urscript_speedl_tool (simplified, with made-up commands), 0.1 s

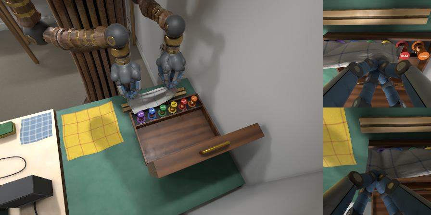R -80 711 464, 13 96 -23, 90 -22 -38, 0, tips 0 -7 180, 7 3 183, -6 12 179, -13 0 179. L 101 711 533, 4 96 -27, 42 23 88, 0, tips 0 13 180, 12 2 182, 0 -5 182, -12 -2 181. Camera 922, 8 87 49, 100 -9 0

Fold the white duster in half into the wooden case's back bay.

right: speedl(in_tool([0.180, 0.075, 0.110, 0.00, 0.00, 0.00]), a=5)
right: rq_move(255)
right: set_thumb([0.000, 0.000, 0.000])
right: set_index([0.000, 0.000, 0.000])
right: set_middle([0.000, 0.000, 0.000])
right: set_ring([0.000, 0.000, 0.000])
left: speedl(in_tool([-0.076, 0.188, 0.090, 0.00, 0.00, 0.00]), a=5)
left: rq_move(255)
left: set_thumb([0.000, 0.000, 0.000])
left: set_index([0.000, 0.000, 0.000])
left: set_middle([0.000, 0.000, 0.000])
left: set_ring([0.000, 0.000, 0.000])
